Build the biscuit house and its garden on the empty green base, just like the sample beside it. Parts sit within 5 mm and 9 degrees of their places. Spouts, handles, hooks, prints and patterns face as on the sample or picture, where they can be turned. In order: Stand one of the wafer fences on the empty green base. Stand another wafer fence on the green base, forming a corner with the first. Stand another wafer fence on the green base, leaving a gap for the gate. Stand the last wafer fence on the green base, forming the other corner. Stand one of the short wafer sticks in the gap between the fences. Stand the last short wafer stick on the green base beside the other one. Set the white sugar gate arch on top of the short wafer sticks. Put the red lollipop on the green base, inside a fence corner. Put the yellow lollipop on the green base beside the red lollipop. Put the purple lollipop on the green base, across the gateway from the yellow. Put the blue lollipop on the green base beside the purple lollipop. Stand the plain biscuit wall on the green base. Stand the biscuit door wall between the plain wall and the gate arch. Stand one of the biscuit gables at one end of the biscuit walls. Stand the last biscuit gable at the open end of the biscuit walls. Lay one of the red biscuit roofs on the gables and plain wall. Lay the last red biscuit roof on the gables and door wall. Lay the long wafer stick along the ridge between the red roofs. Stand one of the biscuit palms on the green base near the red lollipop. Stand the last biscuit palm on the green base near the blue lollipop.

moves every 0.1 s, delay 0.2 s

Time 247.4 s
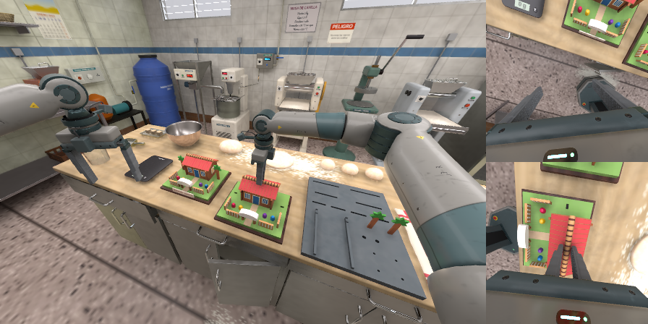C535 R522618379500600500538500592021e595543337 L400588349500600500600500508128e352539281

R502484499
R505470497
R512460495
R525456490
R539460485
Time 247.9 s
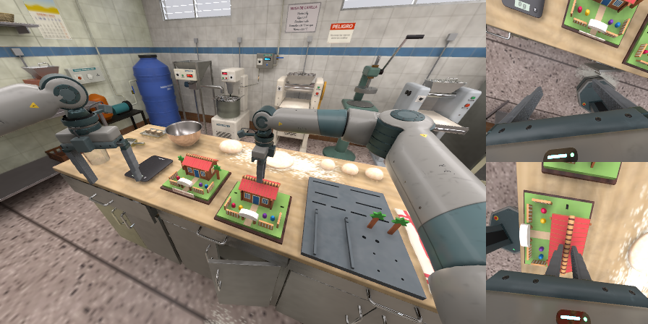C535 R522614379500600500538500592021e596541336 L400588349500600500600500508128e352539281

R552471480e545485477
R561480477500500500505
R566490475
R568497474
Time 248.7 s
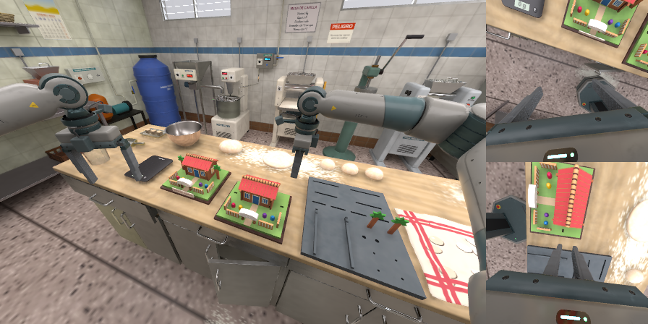C535 R555598367500600501538499592026e626535319 L400588349500600500600500508128e352539281

R567505474
R567504474
R567504475
R567505474
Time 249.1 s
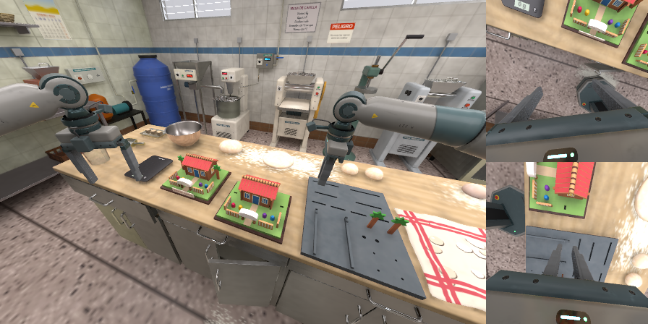C535 R577600359500600501538499592026e643538303 L400588349500600500600500508128e352539281

R567507475
R566509474
R563514475
R559519477
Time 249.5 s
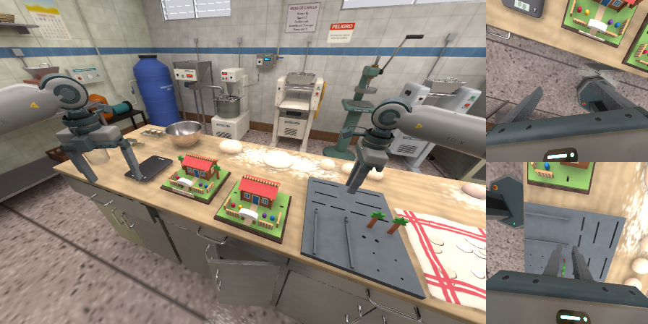C535 R600602351500600501538500592026e655544286 L400588349500600500600500508128e352539281

R548525481
R536528486
R521525491
R510520495
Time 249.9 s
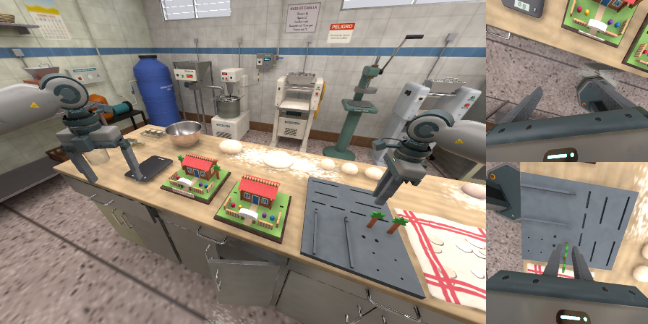C535 R620608343500600500538500592026e663551270 L400588349500600500600500508128e352539282

R503511498
hold
R500500499500500500500
hold
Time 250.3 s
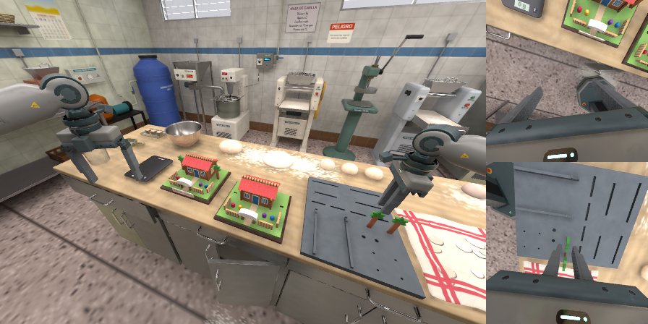C535 R626616341500600500538500592026e664553265 L400588349500600500600500508128e352539282

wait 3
R499499499
R498499499
hold
R498498499
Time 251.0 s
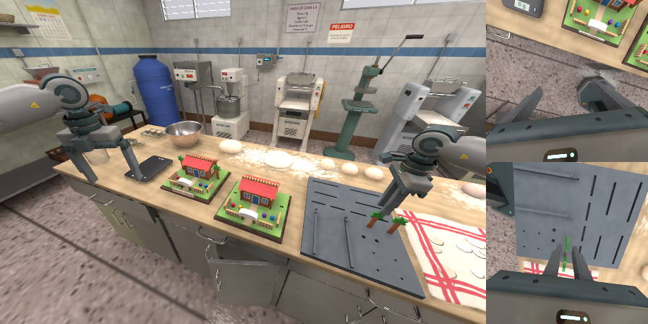C535 R626616341500600500538500592026e664553265 L400588349500600500600500508128e352539282

hold
hold
hold
hold
hold
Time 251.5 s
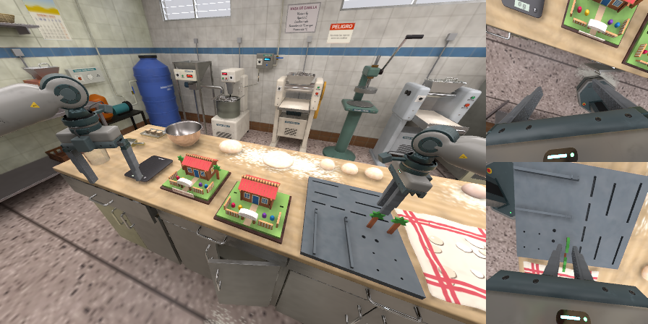C535 R625616341500600500538500592026e664553265 L400588349500600500600500508128e352539282

hold
R500505500
R501512500
R501520500
R501523499e499501502
R500521499e498500502
R500515499
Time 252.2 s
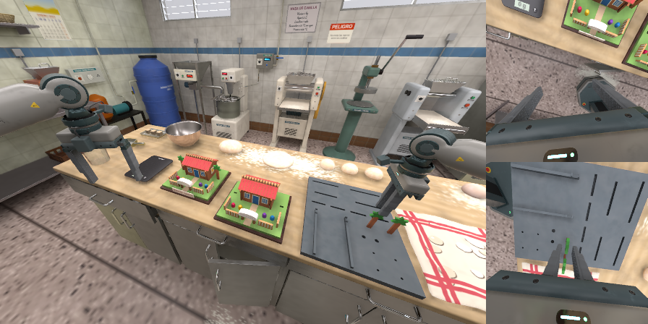C535 R626620341500600500538500592026e664554265 L400588349500600500600500508128e352539282

R499508499
hold
R499500499
R500499499500500500481
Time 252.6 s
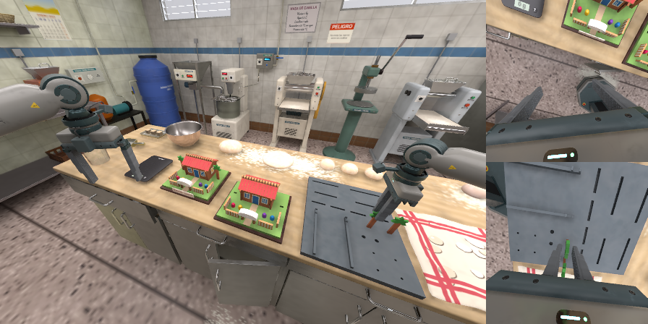C535 R626626341500600500538500592026e664554265 L400588349500600500600500508128e352539282

hold
hold
hold
hold
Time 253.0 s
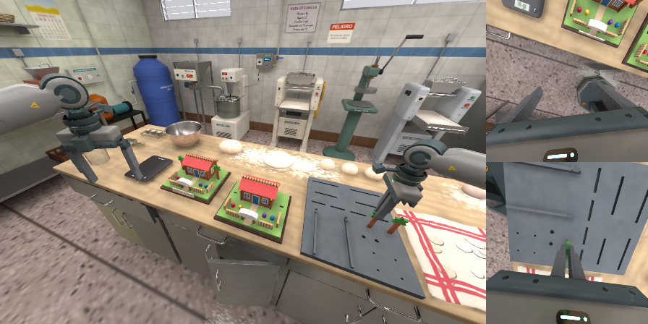C535 R626626341500600500538500592008e664554265 L400588349500600500600500508128e352539282

R499499499500500500497
R499499499500500500504
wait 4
R500494499
R500488499
R500478499
R499469499
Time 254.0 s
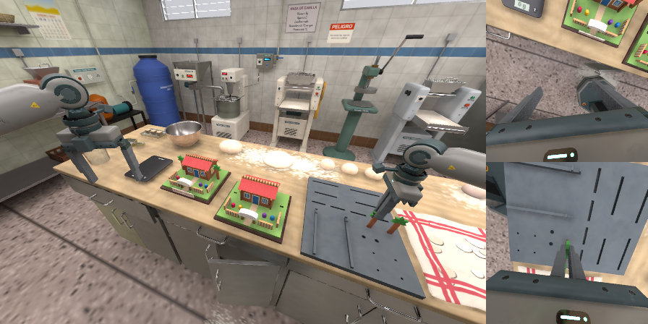C535 R626625341500600500538500592009e664554265 L400588349500600500600500508128e352539282

R496456500
R491446502
R483442505
R473445508
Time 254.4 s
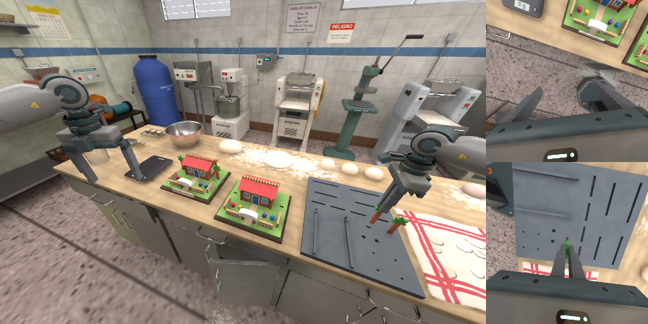C535 R626617342500600500538500592009e664553265 L400588349500600500600500508128e352539282

R462457511e486477533
R452470514e482477539
R444482517
R438488519
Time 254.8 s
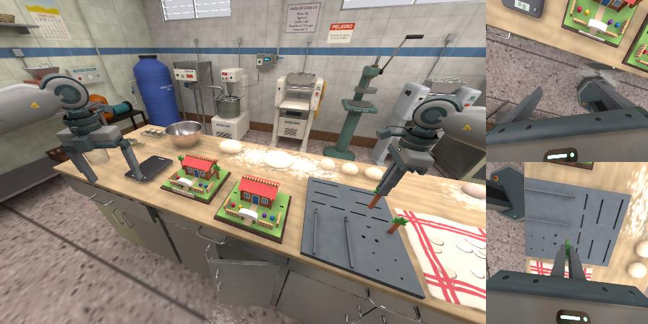C535 R616597345500600500538500592009e661547273 L400588349500600500600500508128e352539282

R435491521
R433492521
R433492521
R434492521e460483548
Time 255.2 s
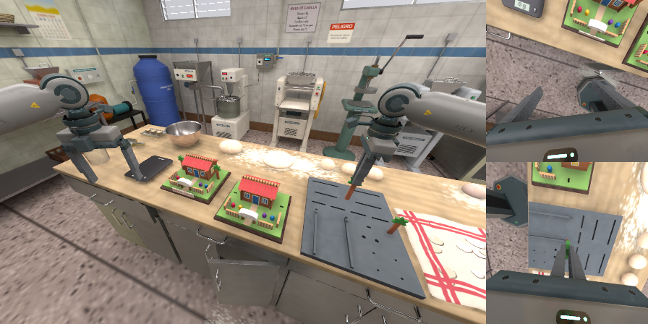C535 R596593352500600499538501592009e653540288 L400588349500600500600500508128e352539282

R434492521e456482547
R434492521
R434492521
R434492521
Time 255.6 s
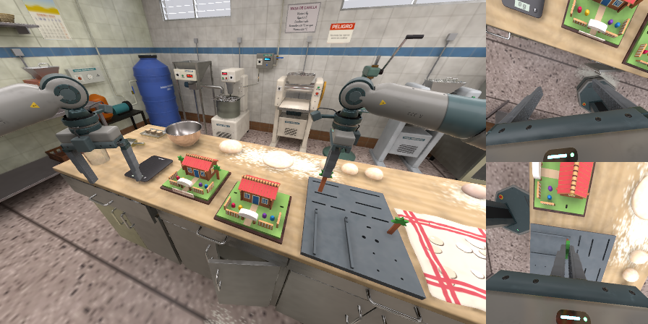C535 R573591360500600499538501592009e640535305 L400588349500600500600500508128e352539281

R434492521
R435492521e443489536
R435492521e441489533
R435492521e439491530
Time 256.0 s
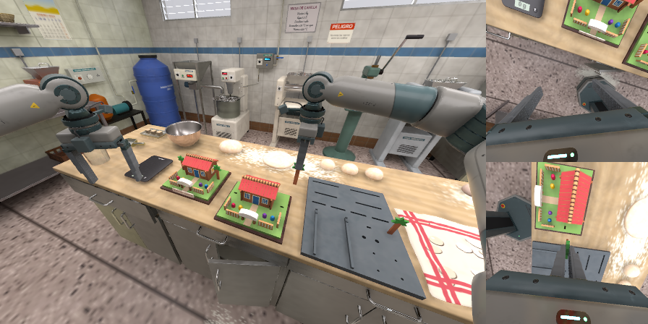C535 R554589366500600499538501592009e623531319 L400588349500600500600500508128e352539281

R435492521e437492527
R435493521
R435492521
R435493521
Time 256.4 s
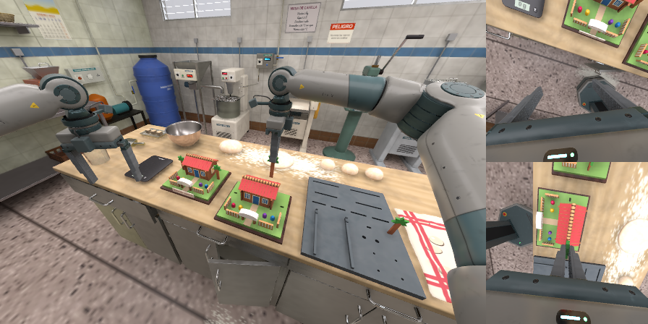C535 R529586375500600499538501592009e603527330 L400588349500600500600500508128e352539281

R439493519
R444496518
R454505515
R463517512
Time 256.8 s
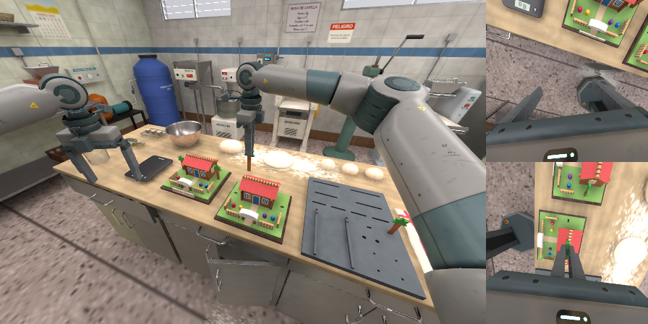C535 R507584383500600499538501592009e581525336 L400588349500600500600500508128e352539281

R474535508
R483550505
R492560502
R498562499
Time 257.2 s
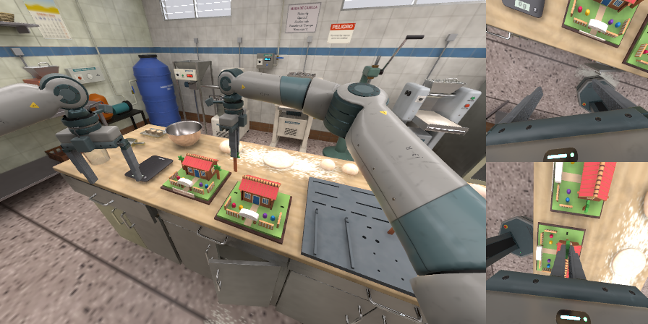C535 R494591387500600499538501592009e566528339 L401588349500600500600500508128e353539281

R503556498
R504547497
R505534497
R504523497
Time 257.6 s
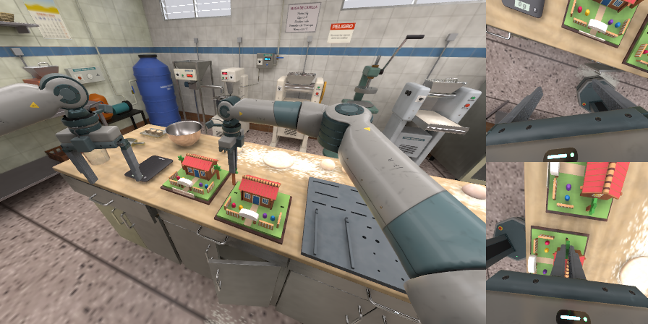C535 R493612387500600500538500592009e565540341 L401588349500600500600500508128e352539281

R503511498
hold
R501500499
hold
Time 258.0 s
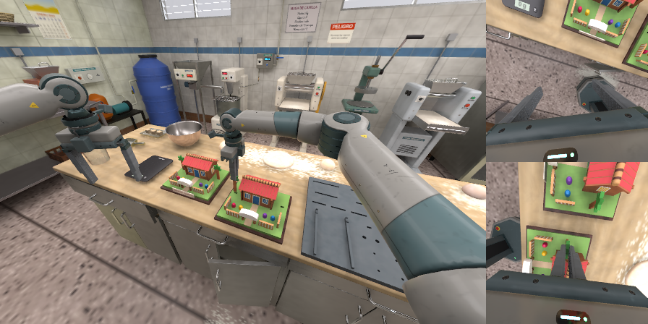C535 R494620387500600500538500592009e566545342 L401588349500600500600500508128e352539281

hold
hold
hold
R503499498
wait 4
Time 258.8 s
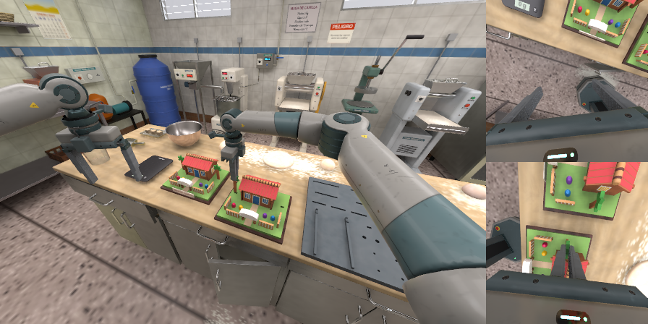C535 R494620387500600500538500592009e567545342 L401588349500600500600500508128e352539281

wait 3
R502500499
R503502499
R503504499501500499500
R503505498
R502505498
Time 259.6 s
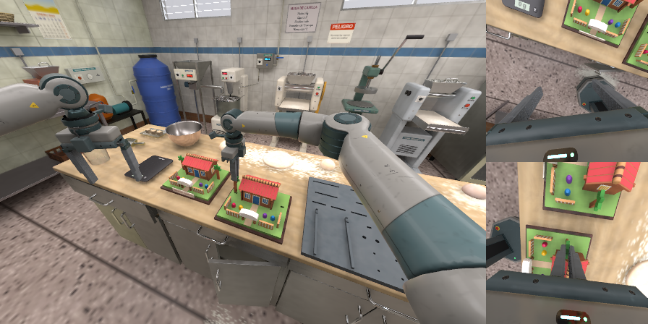C535 R494620387500600500538500592009e567545342 L401588349500600500600500508128e352539281

R501505498
R501505499
R501506499
R502506499
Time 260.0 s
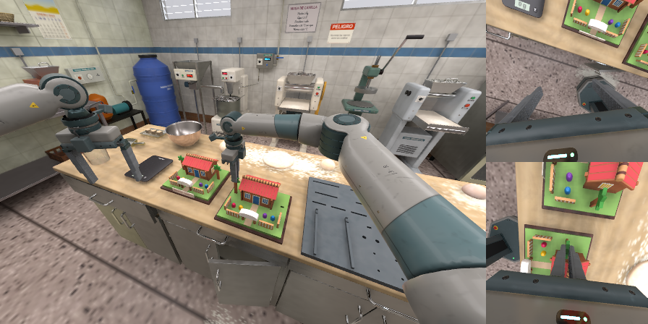C535 R495622387501600500538499593009e567546342 L401588349500600500600500508128e352539281

R502505499
R502504499
hold
hold
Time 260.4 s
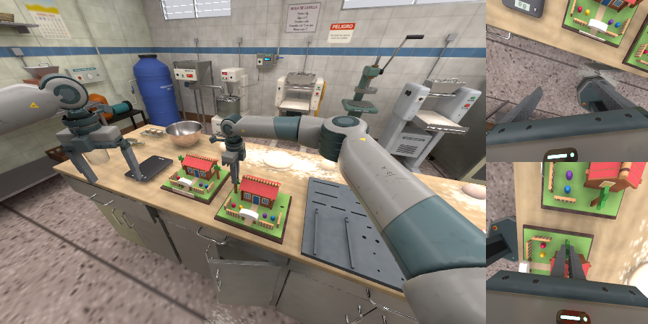C535 R495624387501600500538499592009e567548342 L401588349500600500600500508128e352539281

R501500499
hold
hold
R501500499500500500510
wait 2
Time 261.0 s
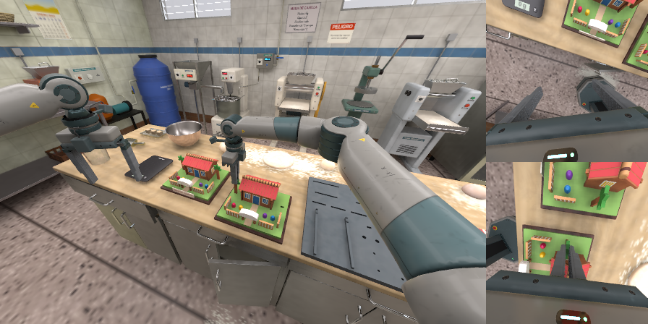C535 R495625387501600500538499592009e567548342 L401588349500600500600500508128e352539281

hold
hold
hold
hold
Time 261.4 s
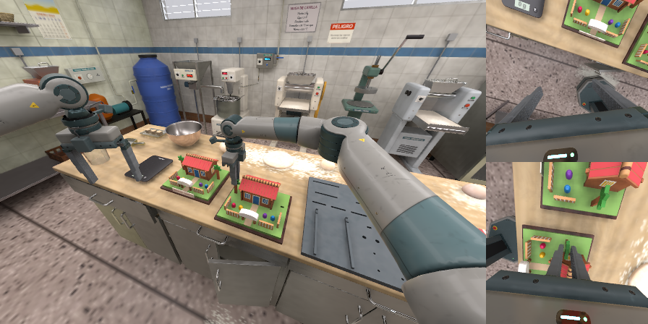C535 R495625387501600500538500592019e567548342 L401588349500600500600500508128e352539281

R501493499
R501486499
R501477499e496486499
R502470498
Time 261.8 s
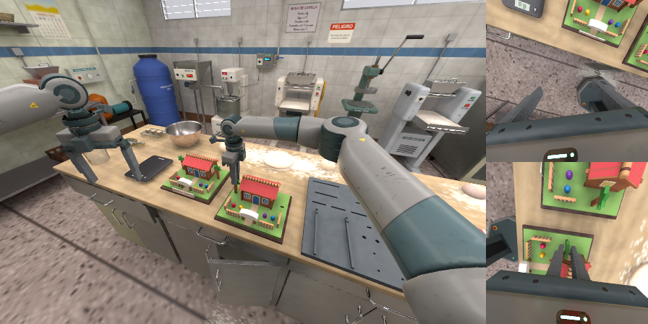C535 R495625387501600500538499592019e567548342 L401588349500600500600500508128e352539281

R506464497
R513462494
R525466491
R538473486
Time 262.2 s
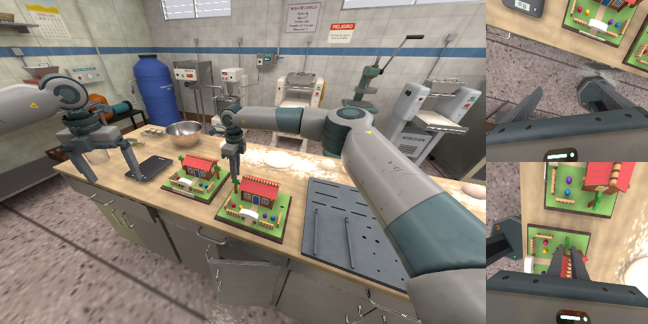C535 R495614386501600500538499592019e568542342 L401588349500600500600500508128e352539281

R550483482
R559491479
R564497477
R566500476
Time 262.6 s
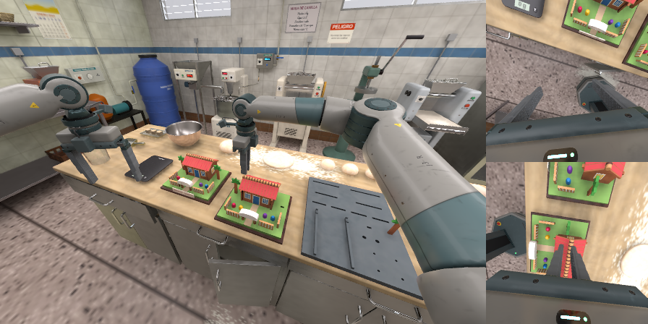C535 R508606382501600501538499592019e579536339 L401588349500600500600500508128e352539281

R566501476
R566501476499500500507e560503475
R566501476e558502472
R566501476e556502469
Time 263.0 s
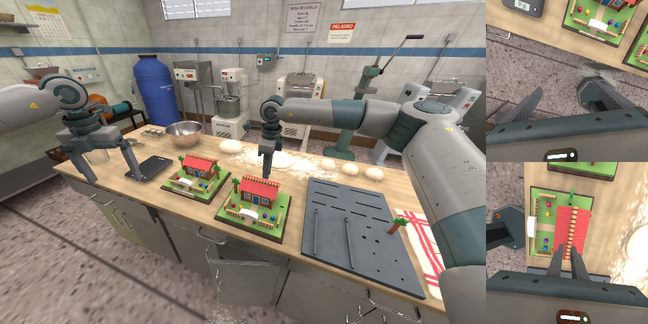C535 R529606374500600501538499592019e601536333 L400588349500600500600500508128e352539281

R566501476
R566501476
R566502476
R565501476
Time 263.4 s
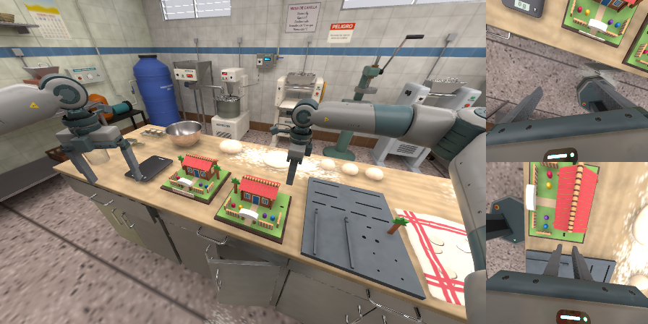C535 R552606366500600501538499592026e622537322 L400588349500600500600500508128e352539281

R565501476
R565501476e543510455
R565501476e540509453
R565501476e537510452
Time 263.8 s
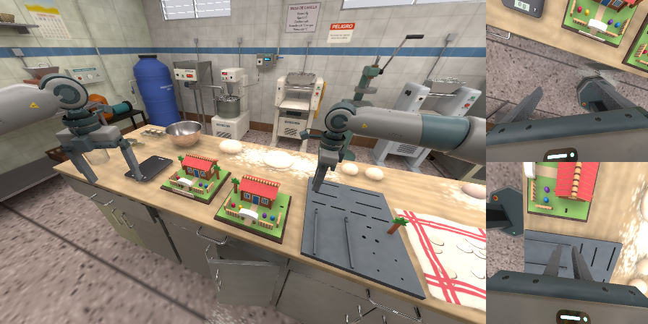C535 R574607359500600501538500593026e639540308 L400588349500600500600500508128e352539281

R564501476e534511451
R565501476
R565501476
R565501476
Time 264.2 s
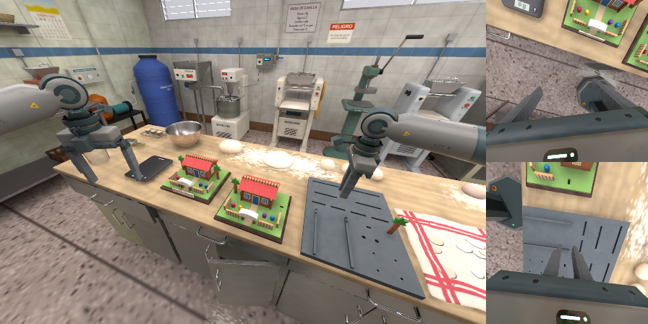C535 R596608351500600501538500592026e653544291 L400588349500600500600500508128e352539281

R564501476
R564501477
R563503477
R560506478
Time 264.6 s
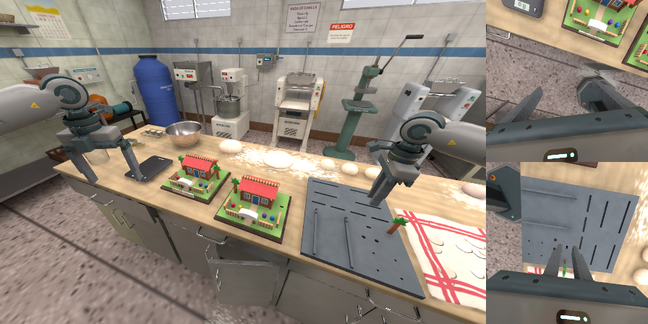C535 R617609343500600500538500593026e662549273 L400588349500600500600500508128e352539282

R550512481
R538517485
R523518491
R511515495
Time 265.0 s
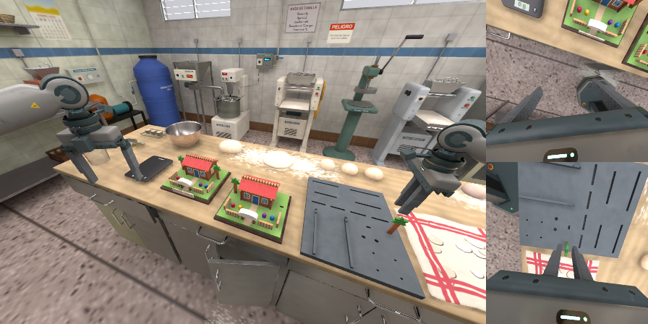C535 R637611336500600500538500593026e666554258 L400588349500600500600500508128e351539282

R503509498
R500504498500500500500
hold
hold
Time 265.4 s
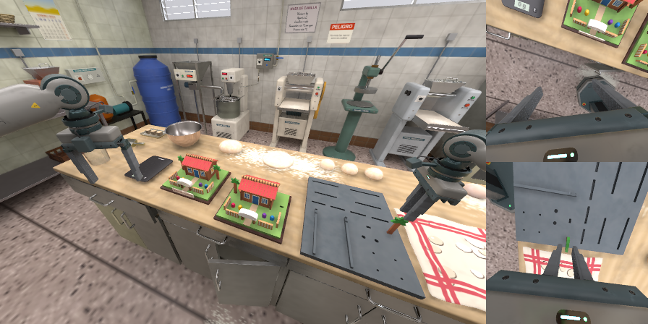C535 R641617335500600500538500592026e667556254 L400588349500600500600500508128e352539282

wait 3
R498499500
hold
R498499499
hold
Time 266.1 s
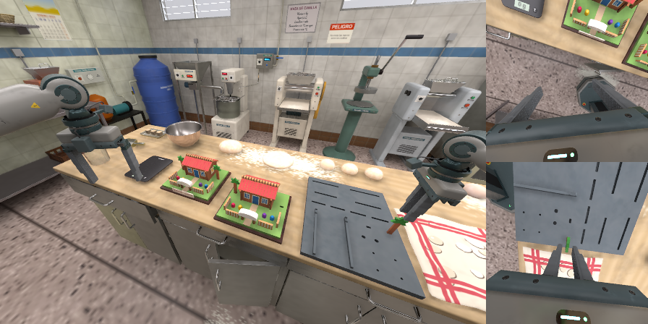C535 R641617335500600500538500592026e667556254 L400588349500600500600500508128e352539282

hold
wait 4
R500504500500501500500
R501510500500502500500
R501518500
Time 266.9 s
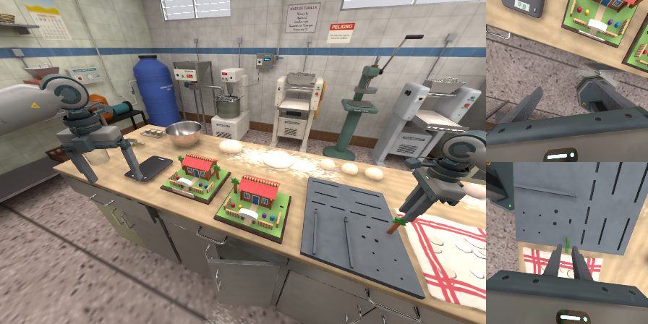C535 R641617335500600500538500593026e667556254 L400588349500600500600500508128e352539282

R500523499
R500521499
R500515499
R499508499
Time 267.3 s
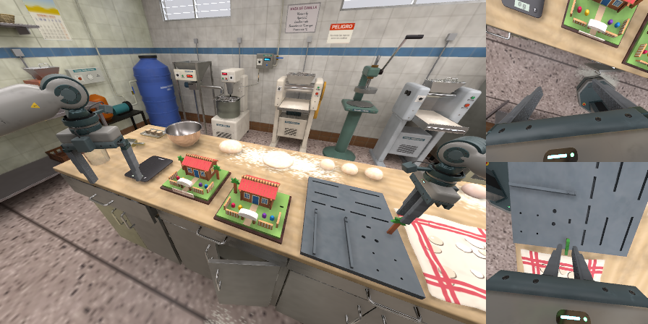C535 R641622335500600500540500592026e667556254 L400588349500600500600500508128e352539282

hold
hold
R500499499500501500481
R500499499
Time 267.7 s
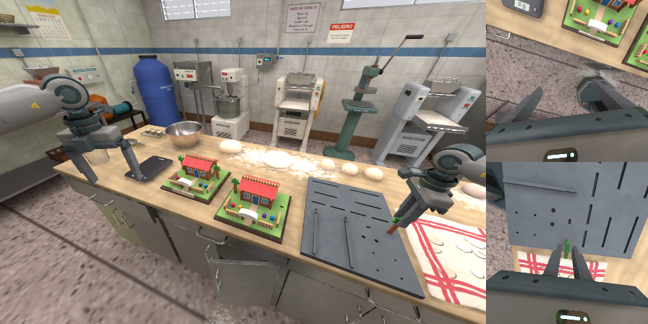C535 R641626335500600500540500592026e667557254 L400588349500600500600500508128e352539282

hold
hold
hold
R499499499500500500497
R499499499500500500504
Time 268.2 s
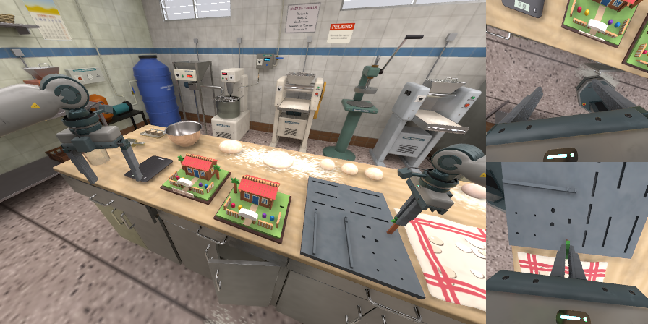C535 R641626335500600500540500591009e667557254 L400588349500600500600500508128e352539282

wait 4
R500493499
R499487499
R498476499
R494467500
R484460504
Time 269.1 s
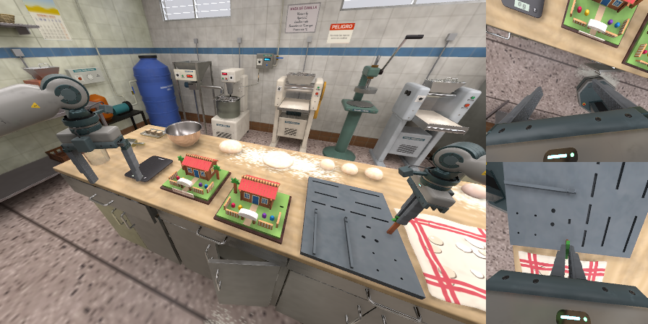C535 R641624335500600500540501591009e667556254 L400588349500600500600500508128e352539282

R471458508
R455463513500499500500e491485533
R443471517e488481542
R435481519
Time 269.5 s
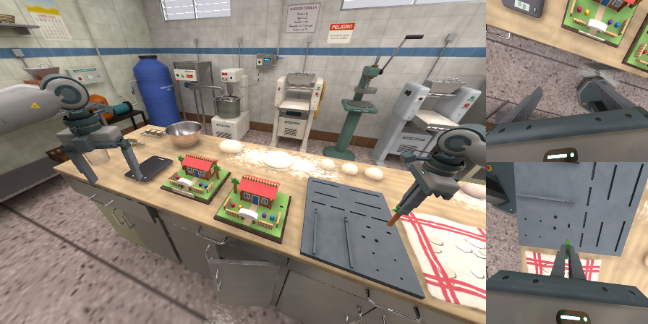C535 R637613337500600500541500591009e666555257 L400588349500600500600500508128e351539282

R432488519
R430495519
R430499520
R430503520500499500500e470485556
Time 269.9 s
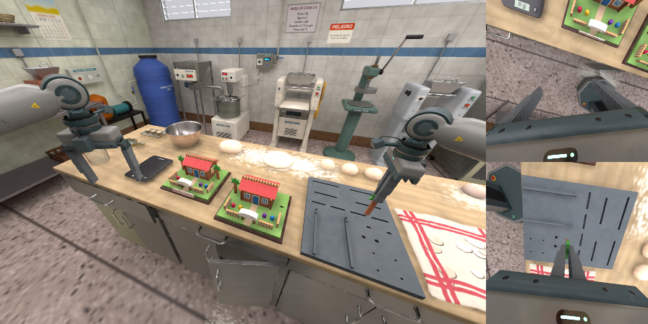C535 R614605344500600500540500592009e662548272 L400588349500600500600500508128e352539282

R430506520e467485555
R431508520
R431510520
R432512520
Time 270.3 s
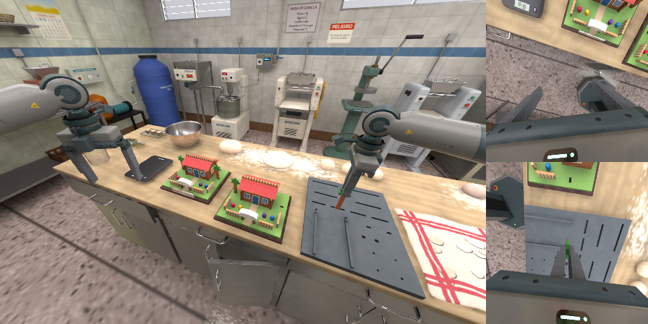C535 R590607351501600499539500592009e653543290 L400588349500600500600500508128e352539281

R432514519
R434515519e452500548
R436517518501499501500e451500544
R444517516
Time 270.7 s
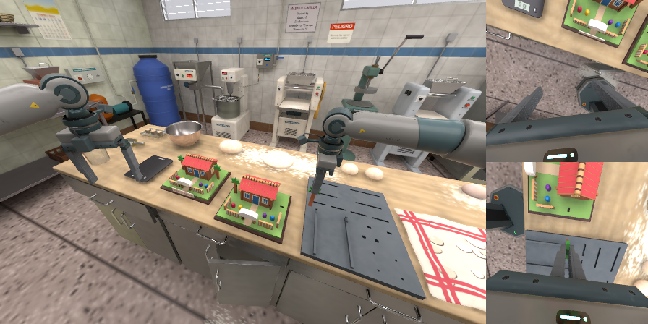C535 R570610358501600499539500592009e639541308 L400588349500600500600500508128e352539281

R454516513
R469514509
R481512505
hold
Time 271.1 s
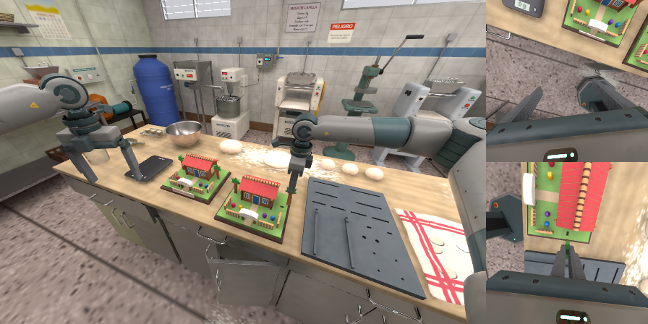C535 R549617364501600499538500592009e624541321 L400588349500600500600500508128e352539281

R498504500
hold
hold
hold
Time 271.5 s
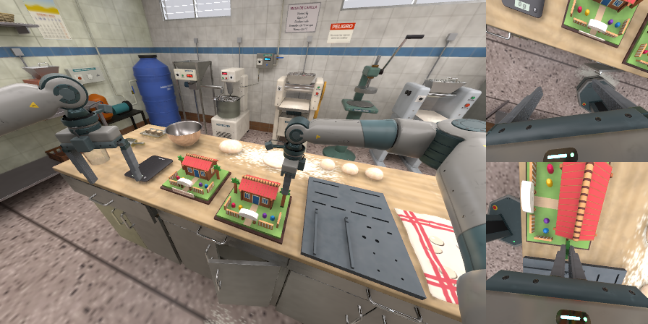C535 R546620365500600500538500592009e620543325 L400588349500600500600500508128e352539281

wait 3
R502499498
hold
hold
R501499499
hold
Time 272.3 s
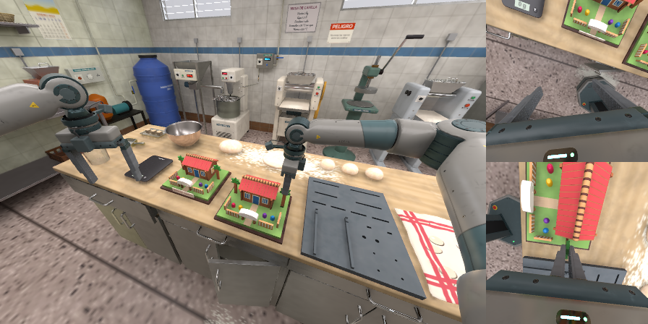C535 R546620365500600500538500592009e620543324 L400588349500600500600500508128e352539281

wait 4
R500500499
R500502499
R500504500
R500505499
R500506499
